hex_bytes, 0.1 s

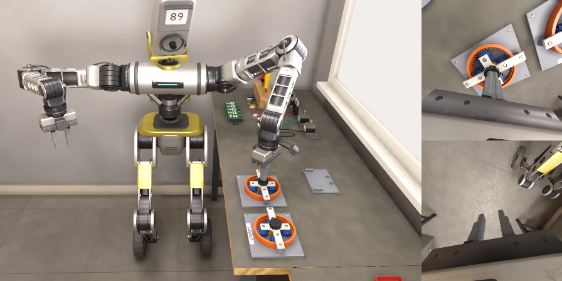R -490 657 1048, 0 100 -1, 81 0 59, 30. L 209 708 966, 1 100 -1, -63 0 -78, 0. Base. Camera 773, 2 51 86, 100 -4 0

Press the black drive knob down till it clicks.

800800800800800800BB08097F97BF800800800FF4800800800
